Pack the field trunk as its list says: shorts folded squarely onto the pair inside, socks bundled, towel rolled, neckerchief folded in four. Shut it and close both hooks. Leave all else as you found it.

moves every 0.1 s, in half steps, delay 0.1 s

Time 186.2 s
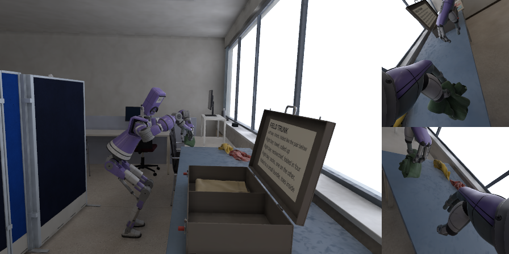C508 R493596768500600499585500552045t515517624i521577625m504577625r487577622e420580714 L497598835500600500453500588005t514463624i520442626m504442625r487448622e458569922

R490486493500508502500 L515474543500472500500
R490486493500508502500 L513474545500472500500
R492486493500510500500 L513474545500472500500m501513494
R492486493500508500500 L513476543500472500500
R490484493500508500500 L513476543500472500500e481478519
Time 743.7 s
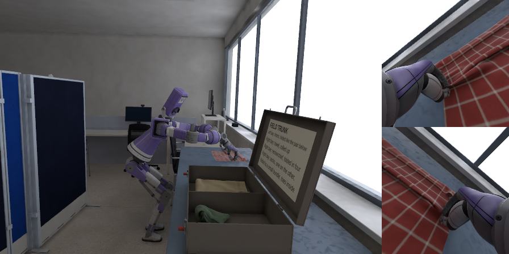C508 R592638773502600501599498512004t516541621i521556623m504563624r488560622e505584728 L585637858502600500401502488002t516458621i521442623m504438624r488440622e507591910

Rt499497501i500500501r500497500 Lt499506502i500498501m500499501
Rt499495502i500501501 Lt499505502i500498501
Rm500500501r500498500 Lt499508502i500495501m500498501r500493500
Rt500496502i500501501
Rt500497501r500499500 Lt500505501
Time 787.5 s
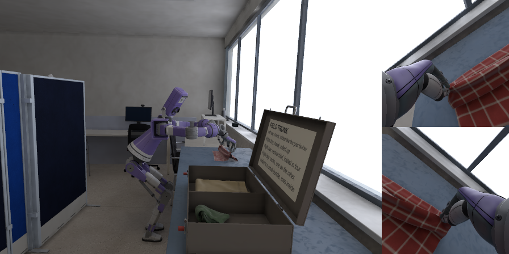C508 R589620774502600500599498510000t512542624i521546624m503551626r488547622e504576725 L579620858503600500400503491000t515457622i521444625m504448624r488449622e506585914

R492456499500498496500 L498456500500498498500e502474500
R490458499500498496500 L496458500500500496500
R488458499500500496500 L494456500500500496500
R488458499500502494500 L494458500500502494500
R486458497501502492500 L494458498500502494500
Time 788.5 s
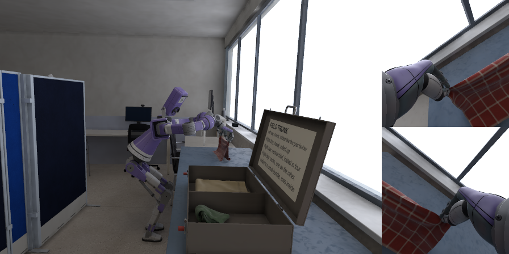C508 R583597773512599501599488508000t512542624i521546624m503551626r488547622e499567720 L576597857512599500401512493000t515457622i521444625m504448624r488449622e505575915

R478462498500502494500 L482462497501502492500
R476464498500500494500 L480464499501500492500
R474464498501500492500 L476466498501500492500
R472466496501500492500 L472468498501500492500
R470468498501500492500 L470468498501500492500
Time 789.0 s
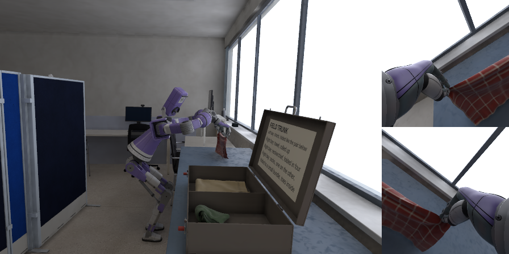C508 R576588773519598501598481507000t512542624i521546624m503551626r488547622e495565717 L571587857519598501402519494000t515457622i521444625m504448624r488449622e504572917

R470470498501500492500 L470468498500500494500
R474472498500500494500 L474472498500500494500
R478476498500500496500 L478476498500500494500e491486509
R484482499500500496500 L484482499e494484506
R488488499 L490488499500500498500
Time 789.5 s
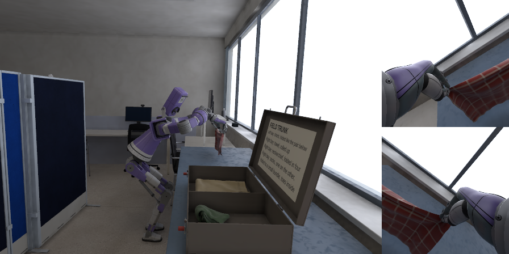C508 R570580772525597501597475507000t512542624i521546624m503551626r488547622e490563713 L564580856525597501403525494000t515457622i521444625m504448624r488449622e502569919

hold
L498498500
hold
hold
hold
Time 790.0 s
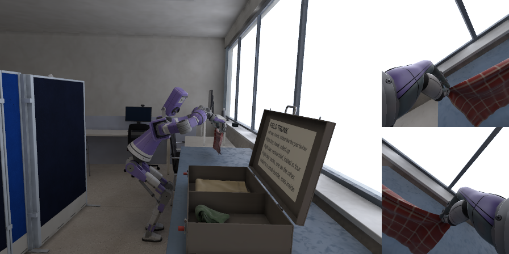C508 R569579772526597501596474507000t512542624i521546624m503551626r488547622e489563713 L563579856526597501404526494000t515457622i521444625m504448624r488449622e501567919

hold
hold
hold
hold
hold
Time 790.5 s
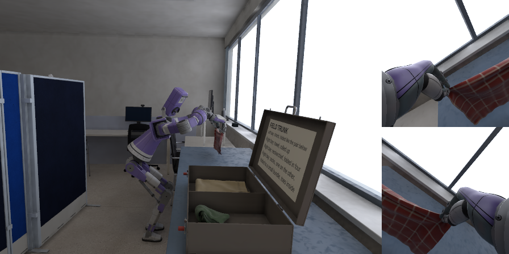C508 R569579772526597501596474507000t512542624i521546624m503552626r487547622e489563713 L563579856526597501404526494000t515457622i521444625m504448624r488449622e501567919

hold
hold
hold
hold
hold
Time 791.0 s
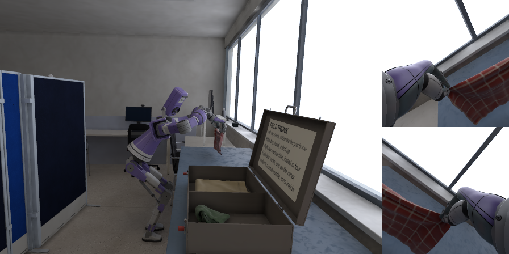C508 R569579772526597501596474507000t512543624i521546624m503552626r487548622e489563713 L563579856526597501404526494000t515457622i521444625m504448624r488449622e501568919

hold
hold
Rr500497499
Rt505514495
hold
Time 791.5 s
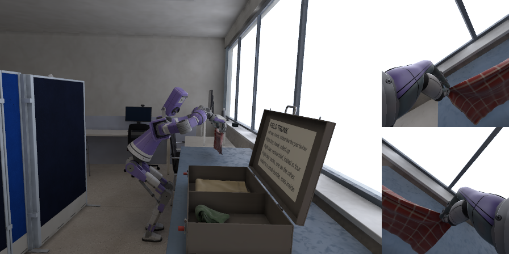C508 R569579772526597501596474507000t512543624i521546624m503553627r487546621e489563713 L563579856526597501404526494000t515457622i521444625m504448624r488449622e501568919

hold
hold
hold
hold
hold
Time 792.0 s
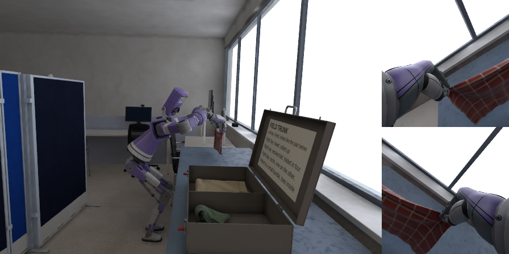C508 R569579772526597501596474507000t512543624i521546624m503553627r487545621e489563713 L563579856526597501404526494000t515457622i521444625m504448624r488449622e501567919

hold
hold
hold
hold
hold
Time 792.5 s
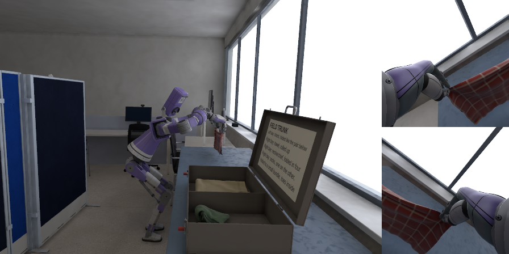C508 R569579772526597501596474507000t512544624i521546624m503553627r487545621e489563713 L563579856526597501404526494000t515457622i521444625m504448624r488449622e501567919

hold
hold
hold
hold
hold
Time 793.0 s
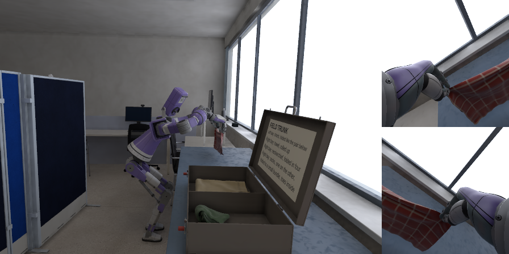C508 R569579772526597501596474507000t511544624i521546624m503553627r487545621e489563713 L563579856526597501404526494000t515457622i521444625m504448624r488449622e501567919

hold
hold
hold
hold
hold
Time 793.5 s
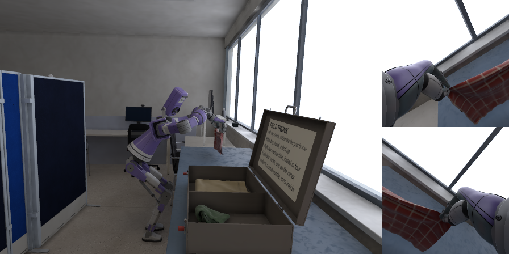C508 R569579772526597501596474507000t511544624i521546624m503553627r487545621e489563713 L563579856526597501404526494000t515457622i521444625m504448624r488449622e501567919

hold
Rm502491496
hold
hold
hold
hold
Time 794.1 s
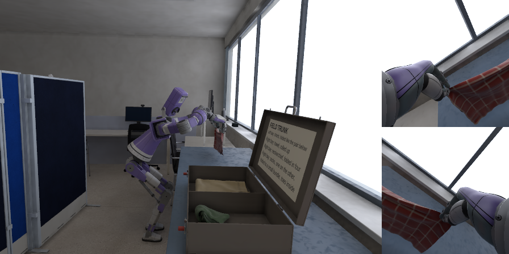C508 R569579772526597501596474507000t512544624i521546624m504554627r487545621e489563713 L563579856526597501404526494000t515457622i521444625m504448624r488449622e501567919

hold
hold
hold
hold
hold
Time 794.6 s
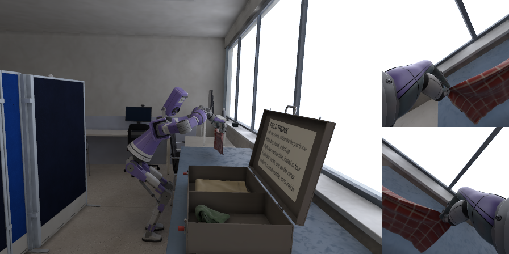C508 R569579772526597501596474507000t511544624i521546624m504554628r487545621e489563713 L563579856526597501404526494000t515457622i521444625m504448624r488449622e501568919

hold
hold
hold
hold
hold
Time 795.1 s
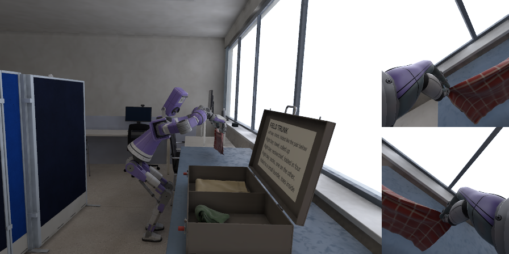C508 R569579772526597501596474507000t511544624i521545624m504555628r487545621e489563713 L563579856526597501404526494000t515457622i521444625m504448624r488449622e501567919

hold
hold
hold
hold
hold
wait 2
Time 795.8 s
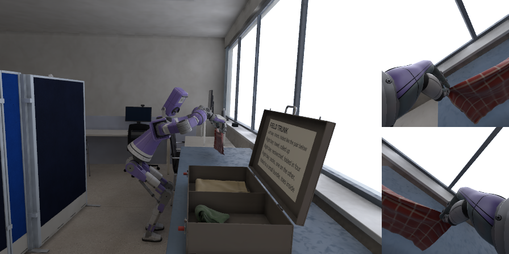C508 R569579772526597501596474507000t511544624i521545624m504555628r487545621e489563713 L563579856526597501404526494000t515457622i521444625m504448624r488449622e501567919

hold
hold
hold
hold
hold
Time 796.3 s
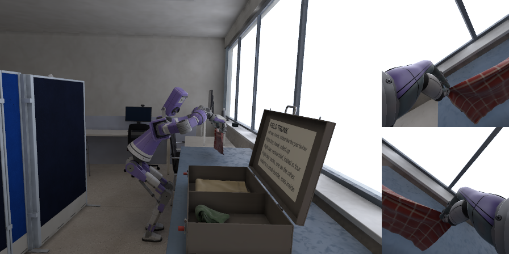C508 R569579772526597501596474507000t511544624i521545624m504555628r487545621e489563713 L563579856526597501404526494000t515457622i521444625m504448624r488449622e501568919

hold
hold
hold
hold
hold
hold
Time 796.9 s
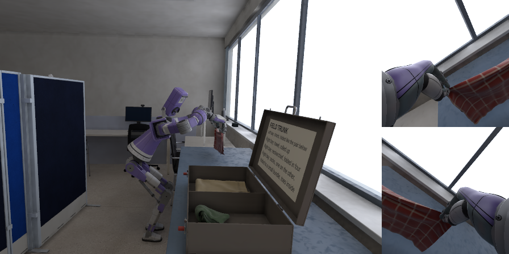C508 R569579772526597501596474507000t511544624i521545624m504555628r487545621e489563713 L563579856526597501404526494000t515457622i521444625m504448624r488449622e501567919

hold
hold
hold
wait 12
R492500499 L492500499500500502500
R482500499500500504500 L482500499500500504500
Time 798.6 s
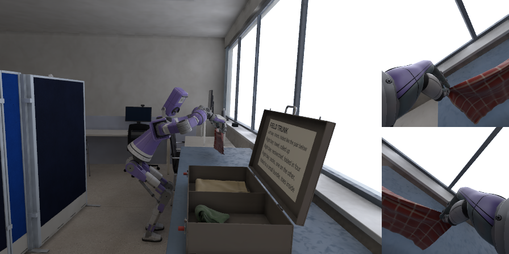C508 R569579772526597501596474507000t511544624i521545624m504555628r487545621e489563713 L563579856526597501404526494000t515457622i521444625m504448624r488449622e501567919

R472498496499500508500e490490495 L472498498499500508500
R464498497499500510500e486488493 L464498497501500510500
R458500497499500512500 L458500497501500512500
R454500497499500514500 L454500497499500514500
R454498497501500514500 L454498497499500514500
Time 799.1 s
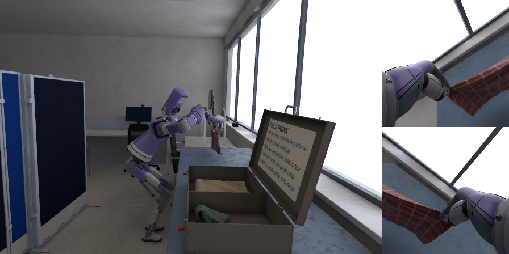C508 R559579772518598501598482507000t511544624i521545624m504555628r487545621e486562711 L554579855518598501402518494000t515457622i521444625m504448624r488449622e501566920

R454500497499498514500 L452500497499500514500e492480503
R452500497499500516500 L452500495499500514500e485466507
R452500497499500516500 L454500497499500516500e483464507
R454500497499500516500 L454500497499500516500e483468509
R454500497499500516500 L454500497499500516500e486470503
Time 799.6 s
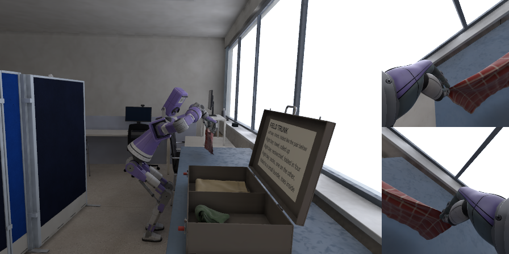C508 R546579771505600500600495507000t511544624i521545624m504555628r487545621e483561709 L541579854505600500400505493000t515457622i521444625m504448624r488449622e498560921

R452502497499500514500 L452502497499500514500e481470509
R452504495499500514500 L450504496501500514500
R452502497499500514500 L452502497499500514500
R454504497499500514500 L454506497499500514500
R452506497499500514500 L452506497499500514500
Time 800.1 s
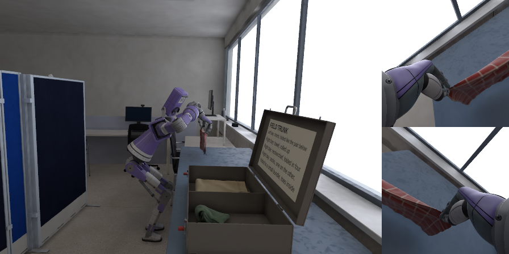C508 R533580770493600500599507507000t511544624i521545624m504555628r487545621e480560707 L527580854492600500401492493000t515457622i521444625m504448624r488449622e495555923

R454506497499500514500 L452504497499500514500
R458506497499500514500 L458504497499500514500
R466504498499500512500 L466504498499500512500
R474502498499500510500 L476502498499500510500
R482502499 L482502499
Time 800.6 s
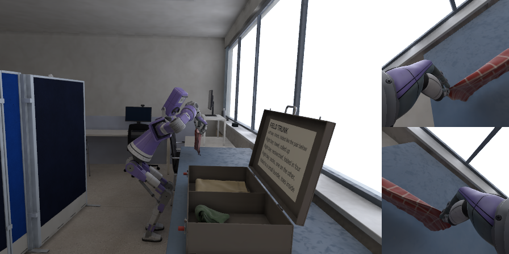C508 R522581769481598499598519507000t511544624i521545624m504555628r487545621e477560706 L516581853481598499402481493000t515457622i521444625m504448624r488449622e494554923

hold
R498500500500500502500 L498500500500500502500
hold
hold
hold
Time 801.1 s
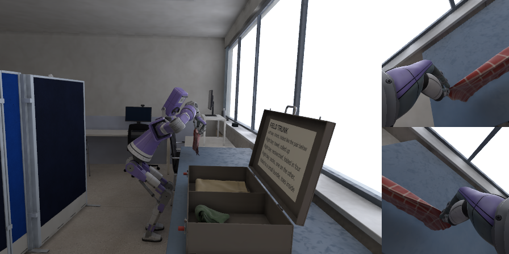C508 R520581769479598499598521507000t511544624i521545624m504555628r487545621e477560705 L515581853479598499402479493000t515457622i521444625m504448624r488449622e494554923

hold
hold
hold
hold
hold
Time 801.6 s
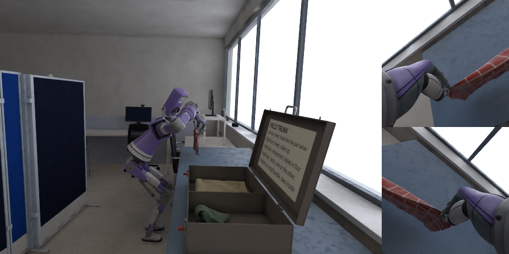C508 R520581769479598499598521507000t511544624i521545624m504555628r487545621e477560705 L515581853479598499402479493000t515457622i521444625m504448624r488449622e494554923

hold
R504504500e496494500 L504504500
R510508501 L510508501
R516512501500500502500 L516512501500500502500e498500502
R520516501 L520516501e494496504
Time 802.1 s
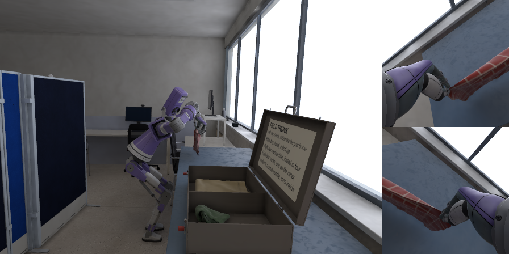C508 R522582769479598499598521507000t511544624i521545624m504555628r487545621e476559705 L516582853479598499402479493000t515457622i521444625m504448624r488449622e494554923

R524518502500500502500 L524518502500500502500e494496504
R528518502500500502500 L526520502e500504502
R528520502500500502500 L528520502500500502500e504510500
R528522502500500502500 L530520502
R528520502500500502500 L528520502500500502500
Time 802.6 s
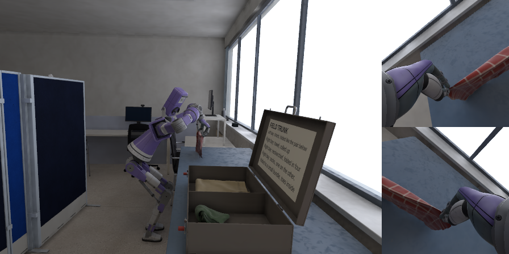C508 R528588770477597499597523507000t511544624i521545624m504555628r487545621e480561707 L523588853476597499403476493000t515457622i521444625m504448624r488449622e494555924

R528518502500500502500 L528520502500500502500
R530520502500500502500 L528520502500500502500
R528520502500500502500 L528520502500500502500
R528520502 L528520502500500502500
R528518502500500502500 L530520502500500502500
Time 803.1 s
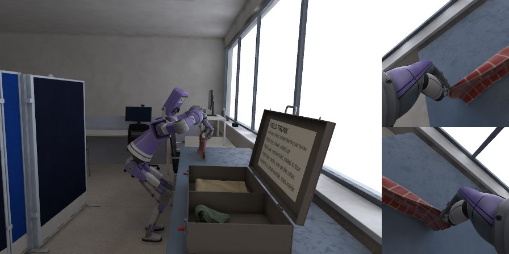C508 R536593770474597499596526507000t511544624i521545624m504555628r487545621e484563709 L530593854474597499404474494000t515457622i521444625m504448624r488449622e496558923

R530520502 L528520502500500502500
R530520502500500502500 L528520502
R526522502 L528520502500500502500
R526522502 L528522502
R526522502500500500500 L526522502
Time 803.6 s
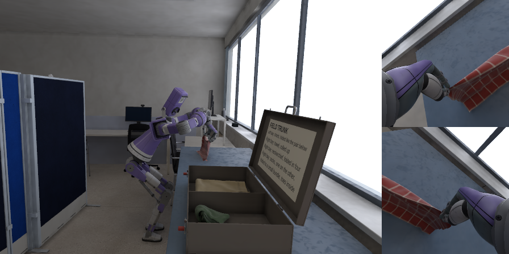C508 R543598770472596498596528507000t511544624i521545624m504555628r487545621e488564712 L538598854472596499404472494000t515457622i521444625m504448624r488449622e498562921

R526522504 L524522502
R526522502500500502500 L526522504
R526522502e511500509 L526524502500500502500e504508496
R522522502 L524520502e504504496
R518516501 L518516501e504504496
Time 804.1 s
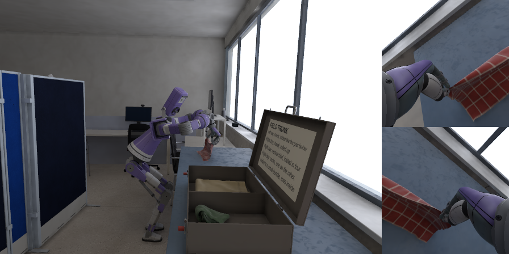C508 R550604771471596498595529507000t511544624i521545624m504555628r487545621e492566714 L544604855471596499405471494000t515457622i521444625m504448624r488449622e500565920

R514512501 L512512501
R510506501 L508508501
R504504500 L504504500
hold
hold
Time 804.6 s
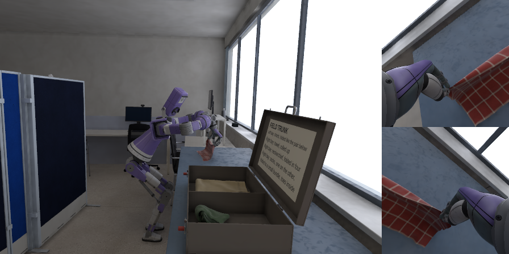C508 R553606771471596498596529507000t511544624i521545624m504555628r487545621e493567715 L547606855471596499405471494000t515457622i521444625m504448624r488449622e501566920

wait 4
R504504500 L504504500
R510508501498500502500 L510508501
R514514501 L516514501500500502500
R518518501500500502500 L518518503
R522522502 L522522502498500502500
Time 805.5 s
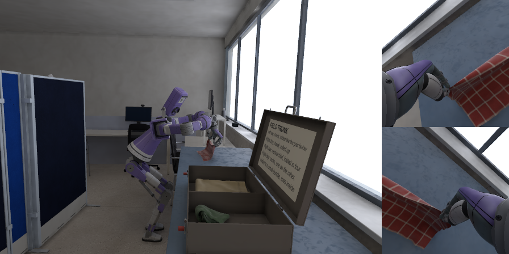C508 R555608771470596498595530507000t511544624i521545624m504555628r487545621e495567716 L549608855471596499405471493000t515457622i521444625m504448624r488449622e501567919

R524524502500500502500 L524524502
R526524502 L526524502500500502500
R526524502500502502500 L526524502500500502500
R524524502500502502500 L524524502
R524524502500500502500 L524524502500500502500
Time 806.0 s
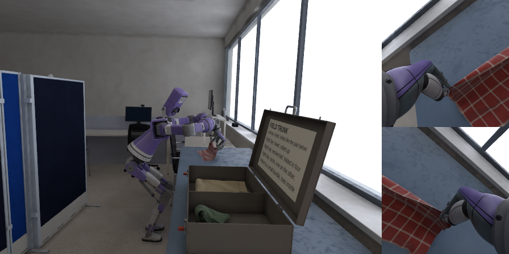C508 R561614772469595498595531506000t511544624i521545624m504555628r487545621e498570720 L555614856469595498405469494000t515457622i521444625m504448624r488449622e504570917

R524524502 L524524502
R526524502500500502500 L526524502
R524524502 L524524504
R524526502 L524524502500500502500
R524526502 L524526502
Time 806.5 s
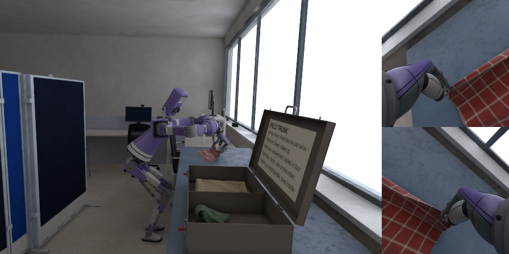C508 R567620772466594498594534506000t511544624i521545624m504555628r487545621e502573724 L562620856467595498406467494000t515457622i521444625m504448624r488449622e506573914

R524524502500500500500 L522524502e509504487
R522524502 L522524502
R524524502 L524524502
R524526502 L524526504
R524524502498500502500 L526524502500498500500
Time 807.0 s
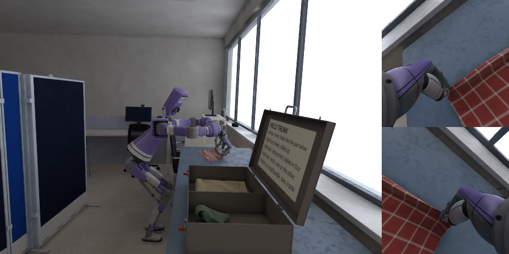C508 R573627773466594498594534506000t511544624i521545624m504555628r487545621e506575728 L568627857466594498406466494000t515457622i521444625m504448624r488449622e508575911

R526522502 L526522502
R526522502500500500500 L526522502
R522520502 L522520502
R518516501 L518516501
R516510501 L514510501
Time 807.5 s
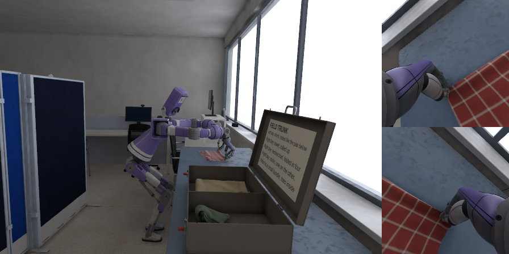C508 R580633773465594497593535506000t511544624i521545624m504555628r487545621e509578734 L574633857466594497406466493000t515457622i521444625m504448624r488449622e510578906

R512506501 L510506501
L506504500
R500502500
hold
hold
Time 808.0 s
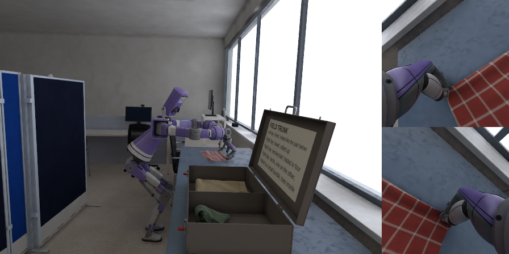C508 R582634773465594497594535506000t511544624i521545624m504555628r487545621e511579736 L577635857466594497406466493000t515457622i521444625m504448624r488449622e511579905

hold
R508500501500500496500e500494500 L508500501500502498500
R516500501501500492500t504510497i499498499m501492496r500502500 L516498501500502494500t501497499i500504499m500499500r500498500
R514500501503500490500t504499499i501510502m500499497r500508500 L516498501501502490500t500505501i500498500m500494501r500492500
R510500501503500490500t504498501i500508502m500498498 L510498501501500490500t500509502i500497500m500493501r500491500
R506498500501500490500t504491501i501512502m500503498r500508500 L506500500501500490500t500514502i500491500m500489501r500489500
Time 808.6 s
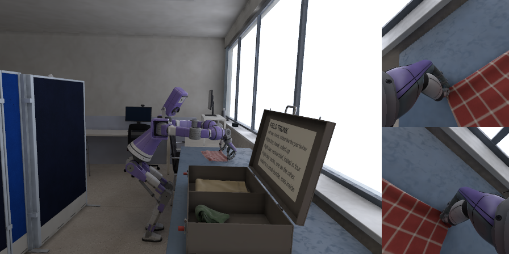C508 R585635773470595498595530507000t511544624i521546624m504555627r487547621e511579736 L579634857470595498405470494000t515457622i521444625m504446624r488447621e511580905

R506498500501500490500t505495501i500506501m501499498r500504501 L506498500501500490500t500507502i500496501m500496501r500496500
R508498501501500490500t505491501i500505499m501505499r500508501 L508498501501500490500t500508501i500493501m500493501r500493500
R508498501501500490500t501499500i500503500m500501500r500503501 L508498501501500492500t500503500i500497500m500497500r500497500
R506498500501500490500t499494500i500509500m500506500r500507500 L506498500501500492500t500507500i500493500m500493500r500493500
R506498500501500490500t499499499i500505500m500502500r500502500 L506498500499500490500t500501500i500499500m500499500r500499500
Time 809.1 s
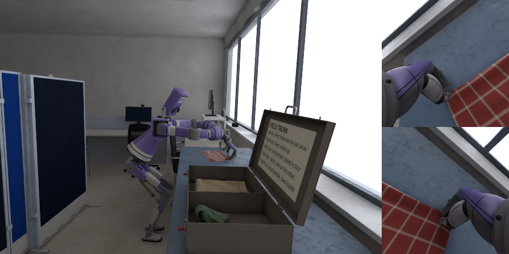C508 R587634774479598499597522507006t516535625i521554625m504558625r487558622e509579733 L581634857478598499403478494020t515471624i521435625m504435625r488435621e511580906

R506498500501500490500t499493500i500509500m500507500r500507500 L506498500499500490500t500506500i500495500m500495500r500495500e495494510
R506496500501500492500t500498500i500503500m500502500r500502500 L506496500501500490500t500502500i500498500m500498500r500498500
R504486500501498492500t500493500i500507500m500506500r500507500 L504484500501502492500t500508500i500493500m500493500r500493500
R502472500500494494500t500490500i500510500m500510500r500510500 L500474500500506494500t500510500i500490500m500490500r500490500
R498458500501492492500t500485500i500516500m500515500r500511500 L498456500500508494500
